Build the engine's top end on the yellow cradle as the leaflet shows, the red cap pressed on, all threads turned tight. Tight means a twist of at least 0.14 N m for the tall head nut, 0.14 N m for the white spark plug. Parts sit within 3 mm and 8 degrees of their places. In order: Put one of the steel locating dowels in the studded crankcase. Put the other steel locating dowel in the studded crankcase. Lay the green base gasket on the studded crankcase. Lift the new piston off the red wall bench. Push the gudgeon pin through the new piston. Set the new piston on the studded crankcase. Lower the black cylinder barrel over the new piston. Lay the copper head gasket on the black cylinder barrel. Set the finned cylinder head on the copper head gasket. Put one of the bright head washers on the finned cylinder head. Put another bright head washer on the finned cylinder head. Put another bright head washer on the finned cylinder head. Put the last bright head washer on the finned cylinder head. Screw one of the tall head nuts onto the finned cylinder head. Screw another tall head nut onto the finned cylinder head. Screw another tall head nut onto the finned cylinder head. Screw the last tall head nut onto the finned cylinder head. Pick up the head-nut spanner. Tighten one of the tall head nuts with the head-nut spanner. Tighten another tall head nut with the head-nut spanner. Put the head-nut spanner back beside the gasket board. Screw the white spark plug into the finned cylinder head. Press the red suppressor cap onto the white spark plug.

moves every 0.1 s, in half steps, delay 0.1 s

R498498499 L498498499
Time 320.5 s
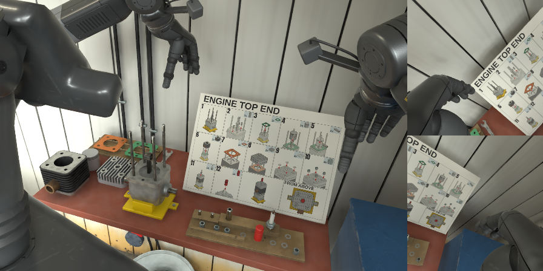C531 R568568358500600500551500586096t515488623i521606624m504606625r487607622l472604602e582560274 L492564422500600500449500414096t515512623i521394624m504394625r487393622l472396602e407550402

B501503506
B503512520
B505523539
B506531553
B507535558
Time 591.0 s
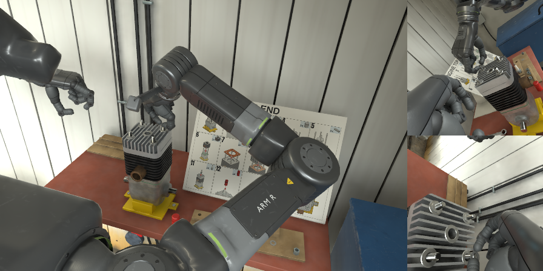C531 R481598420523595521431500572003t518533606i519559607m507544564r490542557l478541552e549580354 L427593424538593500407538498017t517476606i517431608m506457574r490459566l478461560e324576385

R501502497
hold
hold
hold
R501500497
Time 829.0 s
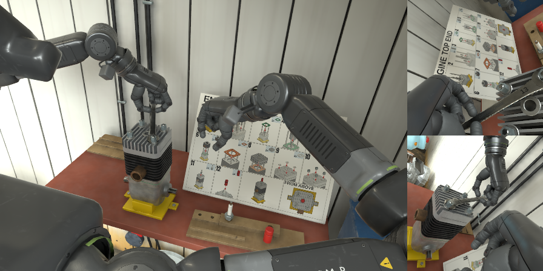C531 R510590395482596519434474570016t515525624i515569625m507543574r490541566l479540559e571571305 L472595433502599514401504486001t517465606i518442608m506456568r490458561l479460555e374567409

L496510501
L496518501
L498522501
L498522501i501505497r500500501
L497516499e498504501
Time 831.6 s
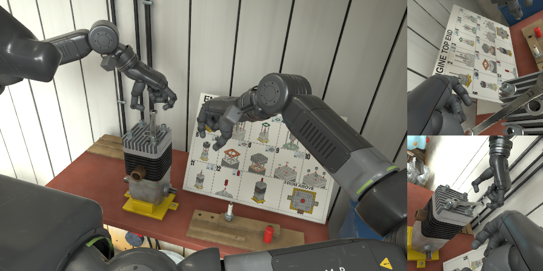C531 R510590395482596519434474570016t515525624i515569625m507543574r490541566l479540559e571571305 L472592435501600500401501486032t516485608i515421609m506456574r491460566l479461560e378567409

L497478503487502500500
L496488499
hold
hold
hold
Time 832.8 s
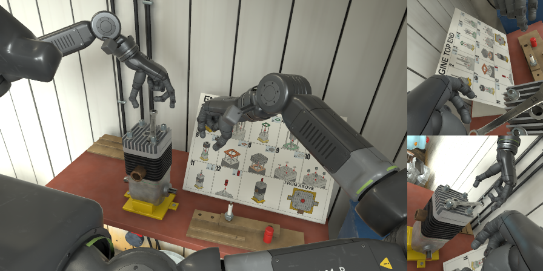C531 R510590395482596519434474570016t515525624i515569625m507543574r490541566l479540559e571571305 L472589435501600495401500487070t517502623i519399625m504434617r491460566l479461560e380566409

Lt500504499m502481500
hold
Li500499500
Lm500499500
hold
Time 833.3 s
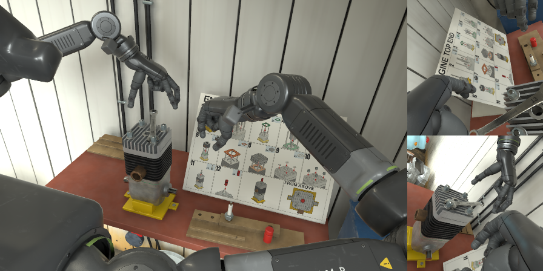C531 R510590395482596519434474570016t515525624i515569625m507543574r490541566l479540559e571571305 L472589435501600495401500487096t515512623i524395625m507394625r491460566l479461560e379566409

Lt500490502i500504501m500505501
Lt500485502i500509501m500510501
Lt500484501i500511500m500512500
Lt500488500m500511500
Lt500489500i500508499m500511500
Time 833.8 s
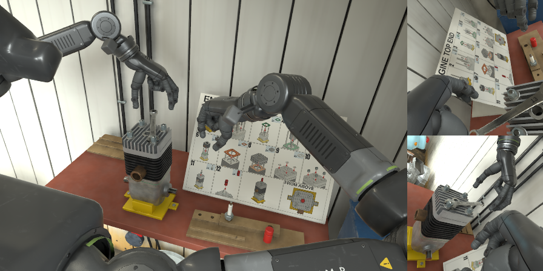C531 R510590395482596519434474570016t515525624i515569625m507543574r490541566l479540559e571571305 L472589435501600495401500487075t515496625i523407626m507405626r491460566l479461560e379566409

Lt500487500i500511500m500512500
Lt500485500i500512500m500512500
Li500512500m500512500
Lt500491500i500512500m500513500
Lt500498500i500512500m500512500
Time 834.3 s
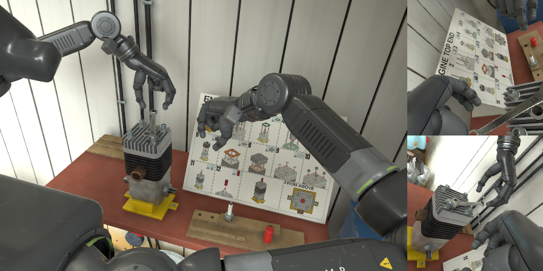C531 R510590395482596519434474570016t515525624i515569625m507543574r490541566l479540559e571571305 L472589435501600495401500487040t515478625i524423626m506423626r491460566l479461560e379566409

Lt500498500i500505500m500506500
hold
Lt500492498i500503499m500503498r499500499l500500499
Lt500498500i500503500m500502500r499500500l499500500
Lt500495499i500503499m500504499l500500499
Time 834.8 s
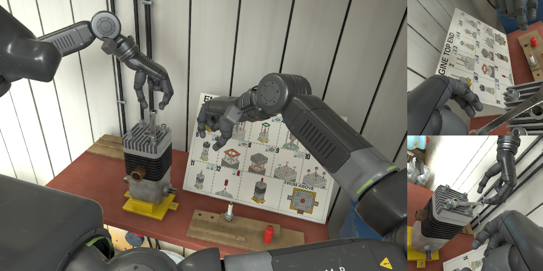C531 R510590395482596519434474570016t515525624i515569625m507543574r490541566l479540559e571571305 L472589435501600495401500487025t515472624i524432625m506433625r490460565l479461559e379566409

Lt500503501i500499501m500499501r500500501l500500501
Lt500501500i500500501m500499500
L499500498
L499504496i500501499
L498506494i500500499
L496506495
L498506494
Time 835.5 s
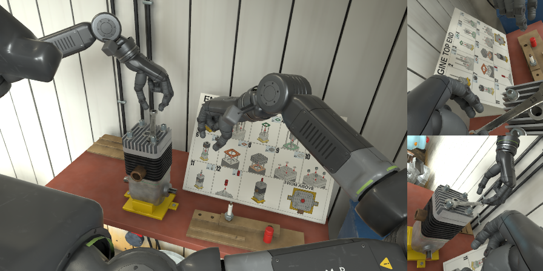C531 R510590395482596519434474570016t515525624i515569625m507543574r490541566l479540559e571571305 L472590434501600495401500487025t515473624i524433625m506433625r490460566l478461560e379567409

L499506496501500502500
L499506496
L498506494502500499500
L496506495
L496506495
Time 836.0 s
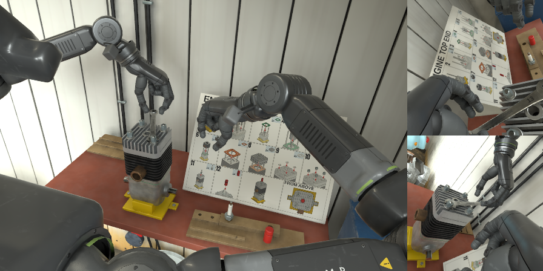C531 R510590395482596519434474570016t515525624i515569625m507543574r490541566l479540559e571571305 L473592434500600495401499487025t515473624i524433625m506433625r490460566l478461560e379567409

L499506496
L498506494
L498504494
L498504494e497494499
Le502492499
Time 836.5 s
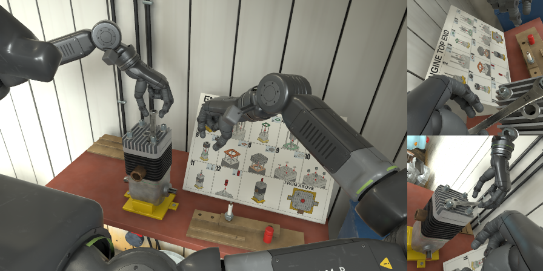C531 R510590395482596519434474570016t515525624i515569625m507543574r490541566l479540559e571571305 L473594433500600496401500487025t515473624i524433625m506433625r490460566l478461560e378569410

hold
hold
L497504499501500497500
L496510499501500496500
L496512499500500494500
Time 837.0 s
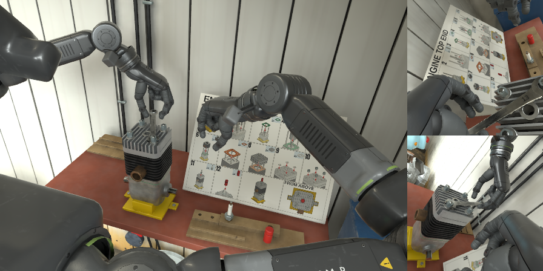C531 R510590395482596519434474570016t515525624i515569625m507543574r490541566l479540559e571571305 L473595432501600496401500487025t515473624i524433625m506433625r490460566l478461560e377568409

L496510499500500494500
L497506499
L497502499
hold
Lt500499500i500502500m500503500
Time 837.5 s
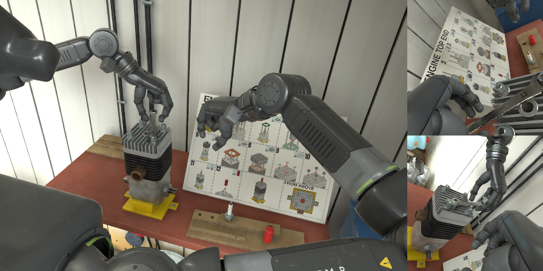C531 R510590395482596519434474570016t515525624i515569625m507543574r490541566l479540559e571571305 L473598433504600496401504487025t515473624i524433625m506433625r490460566l478461560e375571410

Lt500496500i500504500m500505500
hold
Li500504500m500505500
Lt500497500i500504500m500505500
Li500504500m500505500
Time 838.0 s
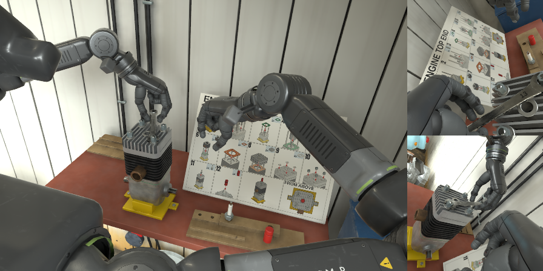C531 R510590395482596519434474570016t515525624i515569625m507543574r490541566l479540559e571571305 L473598433504600496401504487015t515469624i524439625m506440625r490460566l478461560e375571410

Lt500497500i500504500m500505500
Lt500501500i500504500m500501500
Li500504500
Li500505500
Lt500495499i500501499m500503499l500500499
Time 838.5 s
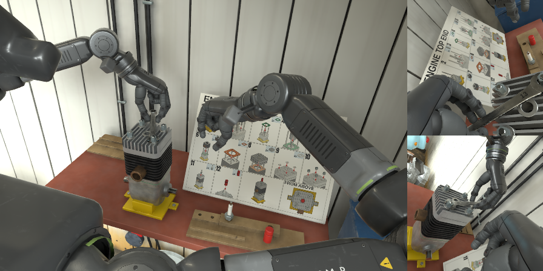C531 R510590395482596519434474570016t515525624i515569625m507543574r490541566l479540559e571571305 L473598433504600496401504487012t515469624i524443626m507442626r490460566l478461560e375571410

Lt500490498i499502499m499505498r500500498l501500497
Lt501489497r500500497
Lt501491498i499503499r500500497
Li499504498m500505498r500500497l501500497
Lr500500497
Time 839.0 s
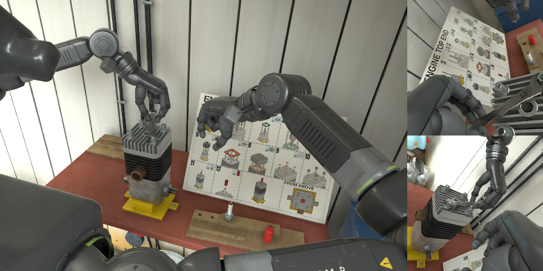C531 R510590395482596519434474570016t515525624i515569625m507543574r490541566l479540559e571571305 L473598433504600496401504487009t515467624i523443625m506443625r490460563l479461557e375571410

Lr500500497
Li500503499r500500497l500500498
hold
Lt501489497i499504499m500505498r500499498l500499498
Lt501483494i498508497m499509496
Lt502479492i498509496m499510495r500499498
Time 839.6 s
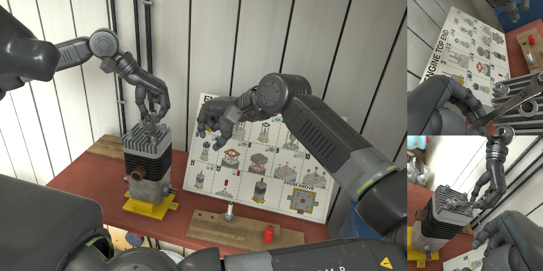C531 R510590395482596519434474570016t515525624i515569625m507543574r490541566l479540559e571571305 L473598433504600496401504487009t515467624i524443625m506444625r490460559l479460553e375571410

Li499510496m499511495r500499498l500499499
hold
Lt502480493r500499499l500499499
Lr499499499
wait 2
L497490497507500502500r500498499
L499482496514500504500
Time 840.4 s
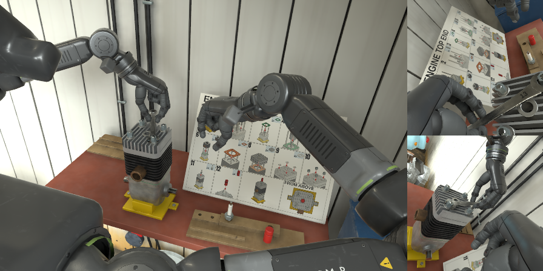C531 R510590395482596519434474570016t515525624i515569625m507543574r490541566l479540559e571571305 L472597433504600498401503487008t515467624i524444625m506444625r490458556l478458551e375570410

L500476494519500506500
L502476493520500508500
L501476491520500510500
L499478492518500509500
L498482494515500506500
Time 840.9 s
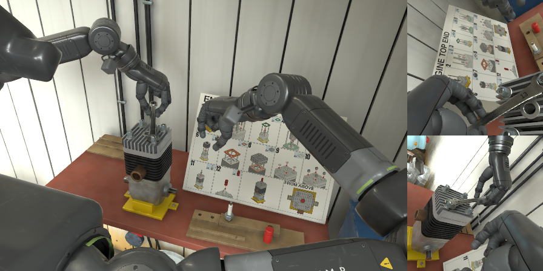C531 R510590395482596519434474570016t515525624i515569625m507543574r490541566l479540559e571571305 L473592432496599515401498488008t515467624i524444625m506444625r490457556l478458551e377563408

L499488496510500503500
hold
hold
hold
L499496496502500495500
L498496494503500490500
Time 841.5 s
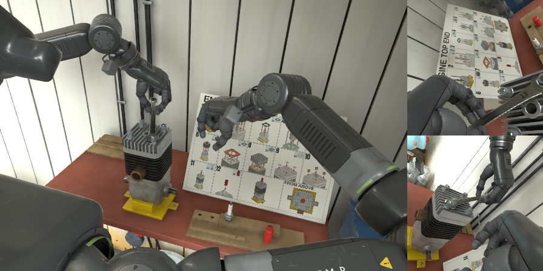C531 R510590395482596519434474570016t515525624i515569625m507543574r490541566l479540559e571571305 L473591432496598520401498487008t515467624i524444625m506444625r490457556l478458551e377562408

L502496495502508493500
L509498497501516497500
L518498498500520500500
L518498498500520500500
L512496498499514498500
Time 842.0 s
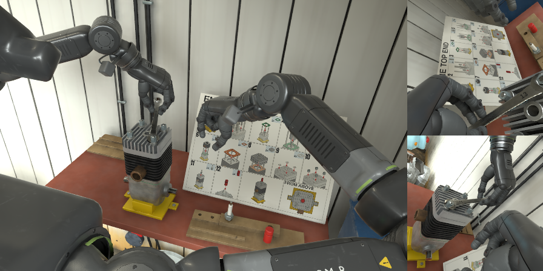C531 R510590395482597519434474570016t515525624i515569625m507543574r490541566l479540559e571571305 L476591432501598520400501500008t515467624i524444625m506444625r490457556l478459551e379564409

hold
hold
L499498496
L501498497500502500500
L511498496500514500500
L520498495500524500500
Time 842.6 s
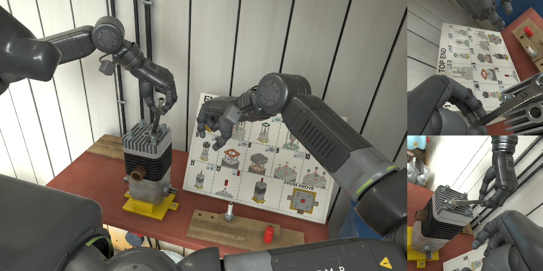C531 R510590395482596519434474570016t515525624i515569625m507543574r490541566l479540559e571571305 L477591432502598520400502503008t515467624i524444625m506445625r490457556l478459551e379565409

L517498494500520500500
hold
hold
Lt503479492i497509497
L501496497499502498500
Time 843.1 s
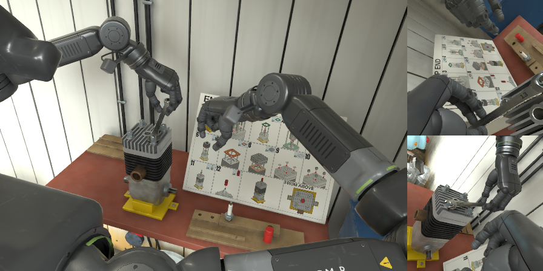C531 R510590395482597519434474570016t515525624i515569625m507543574r490541566l479540559e571571305 L480591431504598520401501515008t515467624i524444625m506445625r490457556l478458551e383567409

L509498495499512498500
L519498493500522500500e523502498
L525498491500528500500
L524496490500526500500
L514496491500518500500
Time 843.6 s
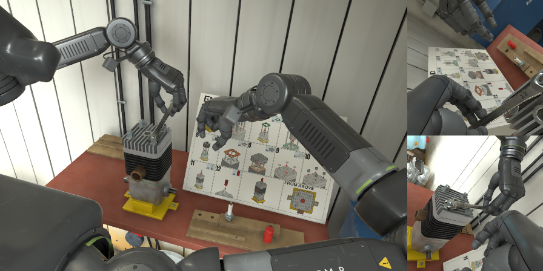C531 R510590395482596519434474570016t515525624i515569625m507543574r490541566l479540559e571571305 L485591430508598518405502532008t515467624i523445625m506445625r490457556l478459551e389568409

hold
hold
hold
L490498501501488497500
L480498505501476497500
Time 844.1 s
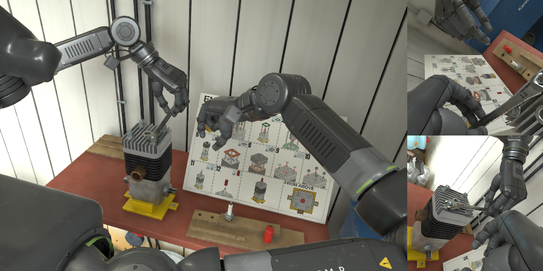C531 R510590395482596519434474570016t515525624i515569625m507543574r490541566l479540559e571571305 L485591430508598519406502533008t515467624i523445625m506445625r490457556l478459551e389568409

L482496504500480500500
hold
hold
hold
L498498501499500503500
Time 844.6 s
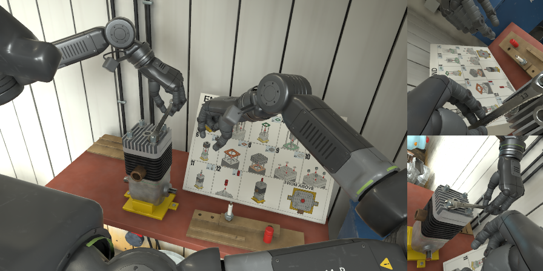C531 R510590395482596519434474570016t515525624i515569625m507543574r490541566l479540559e571571305 L483591431506598519403502525008t515467624i523445625m506445625r490457556l478459551e387567409

L499498503498498507500
L499496503
L499496504
L497496503
hold
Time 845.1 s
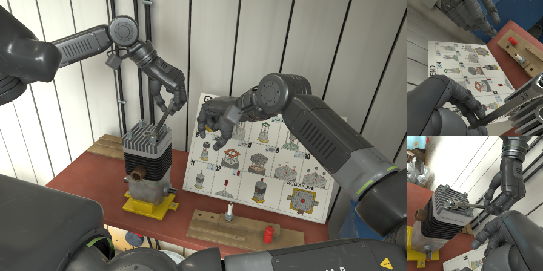C531 R510590395482596519434474570016t515525624i515569625m507543574r490541566l479540559e571571305 L483590432503598518403499524008t515467624i523445625m506445625r490457556l478459551e389566409

hold
hold
L498494505501500502500
L498488513501498504500
L497472516
L492462513501494502500
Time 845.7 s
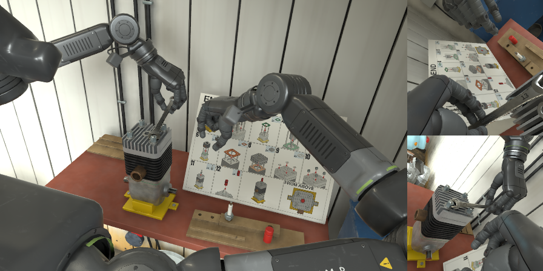C531 R510590395482596519434474570016t515525624i515569625m507543574r490541566l479540559e571571305 L483590433502598519403497523008t515467624i523444625m506445625r490457556l478459551e390565409

L481468500501482502500
L468482488500470500500t501479492i499509496m500511494e461474497
L459492480502464499500t500486495i499506498m500509495e444478496
L457498479502462499500e446484496
L458498476500462500500e451484494
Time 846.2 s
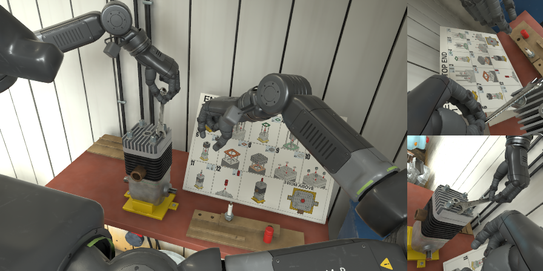C531 R510590395482596519434474570017t515525624i515569625m507543574r490541566l479540559e571571305 L478584433497598519400496505000t517458621i523449624m507450623r490456555l479458551e384560408

L458498476500460500500m499505498e454480490
L459500478500460500500e463478490
L459498478500462500500e466478488
L457498479500462500500e466478487
L457498479500460500500t501487495i499508497m499506498
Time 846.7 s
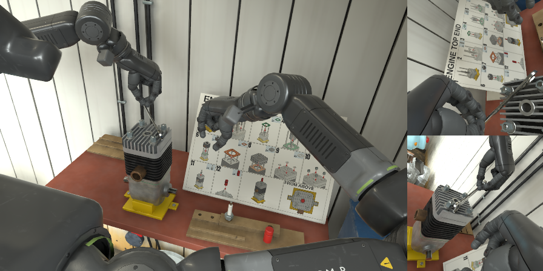C531 R510590395482596519434474570017t515525624i515569625m507543574r490541566l479540559e571571305 L467584428491598517405497470000t516457621i522448624m506451623r490456555l478459551e372554405

L457498479498460501500
L459496478498460501500t499503503i501502501m501498503r500503511l500502508
L459498478500460500500t499503503
L456498477500460500500t499501502
L457500479501462502500t499498499i499503499m500501499r500500502
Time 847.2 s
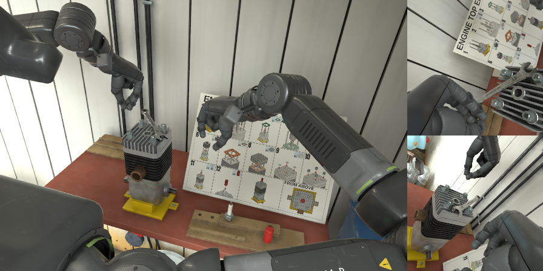C531 R510590395482596519434474570017t515525624i515569625m507543574r490541566l479540559e571571305 L455584422485598513424497435000t516459624i524448626m506450625r490460565l478461558e365548401

L464500483501468502500t500488496i498507498m499505497r500500498l501500499
L480498490500482500500t499496499i499503499m500502499r500500497l501500497
Lr500500497
Lt500498499i500502499r500500497l500500498
L497498499500500500500t500497499m500501500r500499498
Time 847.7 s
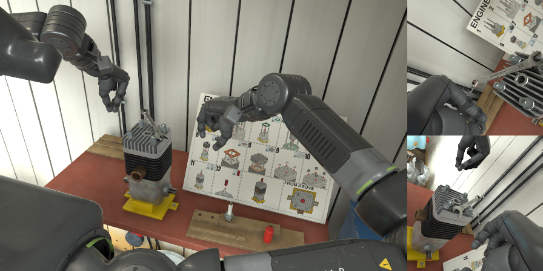C531 R510590395482596519434474570017t515525624i515569625m507543574r490541566l479540559e571571305 L449584419483598510437497422000t515459625i523451625m506451625r490460563l479461557e363546400

Lr500499500
Lt500495499
Lt500496499r500500501l500500501
Lm500500499
Li500499500r500501501
Ll501500501
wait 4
Li501499500l500500499
Lt499496498r500499499
Lt499497498
hold
Lt500496499i500499500m499501500
Lt500497499i501496501m499502499
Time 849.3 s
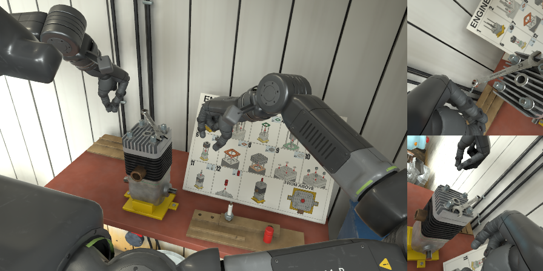C531 R510590395482596519434474570017t515525624i515569625m507543574r490541566l479540559e571571305 L449584419483598510437497422000t515460624i524452625m506451625r490459563l479461556e363546400

Lt499509502i502486503m499507492
Lt499526503i499462504m499512475r500500501
Lt498538502i496453501m499508461r500500502l500500502
Lt500541497i493460497m500499461
Lt501530495i495478495m501494476r500500502
Li495486496m501496490l500500502
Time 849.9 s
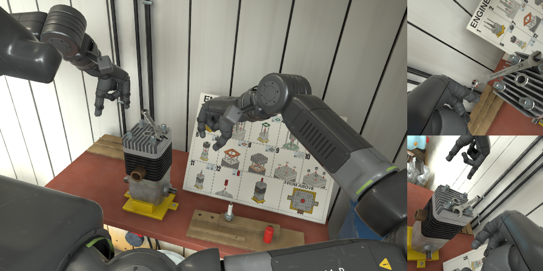C531 R510590395482596519434474570017t515525624i515569625m507543574r490541566l479540559e571571305 L449584419483598510437497422055t514502626i519406627m505460580r490459564l479461558e363546400

Lm501498497r500501501
Lt500502500r500501501
Lt500492502i499503501
L504500501499504498500t500486502i499510501
L511500502499508496500i499512501
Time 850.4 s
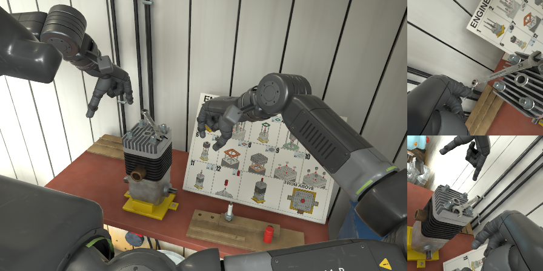C531 R510590395482596519434474570017t515525624i515569625m507543574r490541566l479540559e571571305 L449584419483598510437497422067t515509624i515398625m506456574r490460566l478461560e363547400

L518502504497512497500t501490500i500511497
L523502505496514495500i500510490
L527502503496514495500t500498498i501511483
L525502506496514495500t500500497i501510485
L527502505495516493500t500496493i501510492
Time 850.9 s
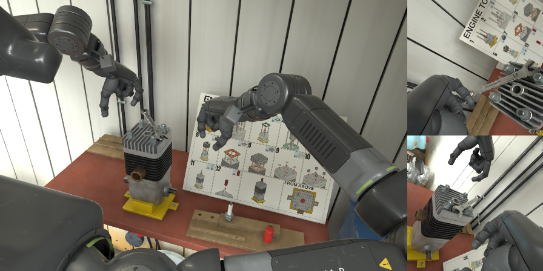C531 R510590395482596519434474570017t515525624i515569625m507543574r490541566l479540559e571571305 L455585420487599508430497429044t515496625i515418616m506456574r490460566l478461560e365549401

L525504506494516494500t500489485i501511498
L527504505494516496500t500489484i501510500
L525504506496516495500t501490488i501505500
L525502506495516493500t501491495i500503500
L525502504495514493500t501490499
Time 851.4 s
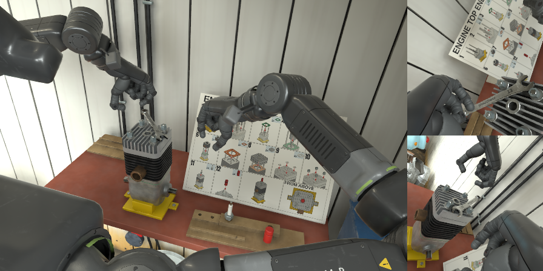C531 R510590395482596519434474570017t515525624i515569625m507543574r490541566l479540559e571571305 L463587422492600505420497440024t516483608i517433608m506456574r490460566l478461560e369553404

L527502505496514495500t500498500i500502499
L527504505496516495500t500499499i501506498m500500499r500500498l501500498
L523504505496514495500t500499500i500501500m500500501r499500500l501500500
L518504504496512495500t501496500m500500501
L514506504499508496500t501496500r500500501l500500501e512508504
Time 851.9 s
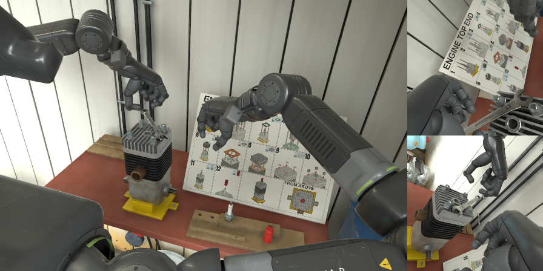C531 R510590395482596519434474570017t515525624i515569625m507543574r490541566l479540559e571571305 L471588424498600501412499453014t517475606i518436607m506457574r490460565l479461559e374558407

L509510501499506496500t500497499i500503499m500500499r500500499l500500499e505506502
L506510500499504498500t500498500i500499500m500500499r501500500l500501500
L502510499499504498500i500499500m500500501
L499514498m500500501r500500501
L497514499
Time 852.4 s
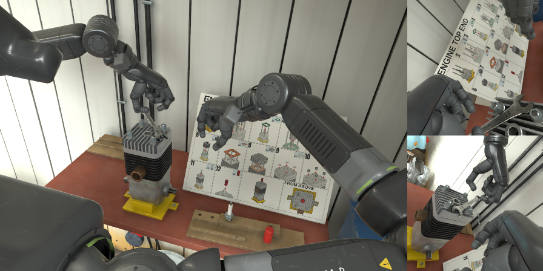C531 R510590395482596519434474570017t515525624i515569625m507543574r490541566l479540559e571571305 L474591424499600500410500457011t517472606i518435608m506457574r491460566l479461560e375559407

L497514499l500499500
L497512499
L497512499
L497510499
L497506499
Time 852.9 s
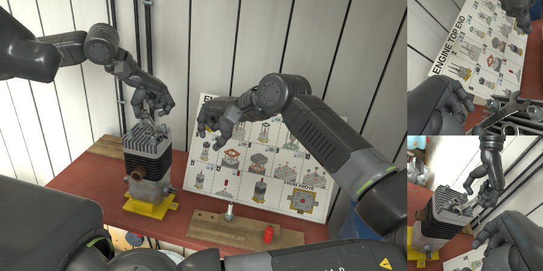C531 R510590395482596519434474570017t515525624i515569625m507543574r490541566l479540559e571571305 L474595424500600500410500457011t517471607i518435608m506457575r490460566l478461560e374562408

hold
hold
L497504499
L497510499
L496518499
